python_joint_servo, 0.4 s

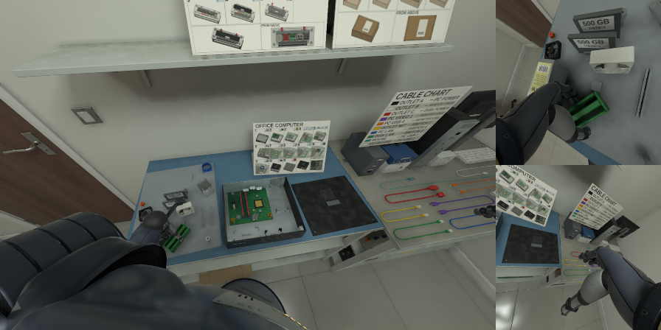R joints 81 102 -72 129 -101 64 -149, 409 -410 435, 0 0 -100, 100 0 0, 96, tips 15 -12 123, 21 106 124, 4 106 125, -13 107 122, -28 104 102. L joints -36 18 18 114 10 -79 76, 222 405 39, -5 -37 -93, -12 -92 38, 58, tips 15 -10 124, 24 -83 125, 6 -84 125, -10 -40 66, -21 -39 59. Torso joints 881. Base. Camera 122 28 789, 60 24 -76, 37 -93 0
right.servo_j([1.413, 1.774, -1.254, 2.251, -1.764, 1.111, -2.594])
right.gripper.move(0.096)
right.move_thumb(0.015, -0.012, 0.123)
right.move_index(0.021, 0.106, 0.124)
right.move_middle(0.004, 0.106, 0.125)
right.move_ring(-0.013, 0.107, 0.122)
right.move_little(-0.028, 0.104, 0.102)
left.servo_j([-0.621, 0.306, 0.312, 1.988, 0.173, -1.382, 1.330])
left.gripper.move(0.058)
left.move_thumb(0.015, -0.010, 0.124)
left.move_index(0.024, -0.083, 0.125)
left.move_middle(0.006, -0.084, 0.125)
left.move_ring(-0.010, -0.040, 0.066)
left.move_little(-0.021, -0.039, 0.059)
torso.move(0.881)
base.move(0.000, 0.000, 0.000)

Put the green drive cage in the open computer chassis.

left.servo_j([-0.617, 0.301, 0.309, 1.978, 0.165, -1.373, 1.333])
left.gripper.move(0.050)
left.move_thumb(0.015, -0.016, 0.124)
left.move_index(0.024, -0.079, 0.125)
left.move_middle(0.006, -0.079, 0.125)
